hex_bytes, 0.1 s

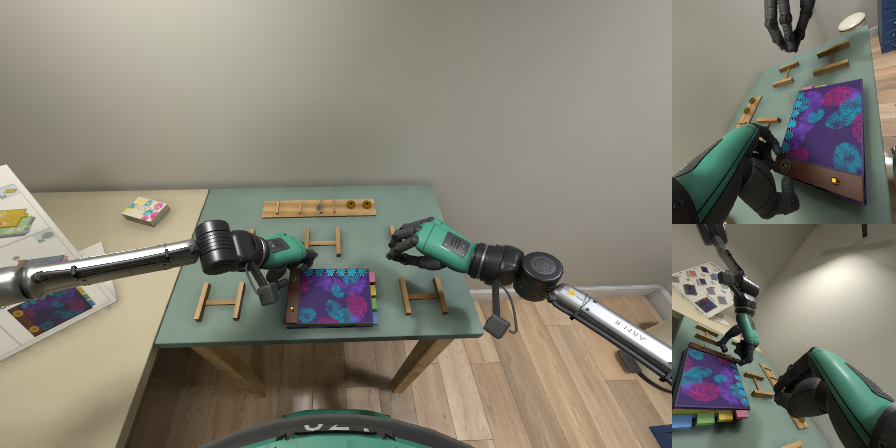R 112 456 303, -54 77 34, -66 -64 39, 0, tips 15 41 124, 22 51 125, 4 50 125, -13 51 122, -27 53 109. L -88 538 299, -1 100 0, -74 -1 -67, 19, tips 17 -23 106, 17 -71 108, 7 -44 73, -10 -39 64, -22 -40 57. Base. Head 0 48. Camera 566, 0 77 64, 100 0 0

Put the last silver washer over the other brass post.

800800800800800800FFF8008008008008008008008008008008008008008008008018007F1800800800CDF8008008008008008008008008008087FA81080C80E820800800800800800
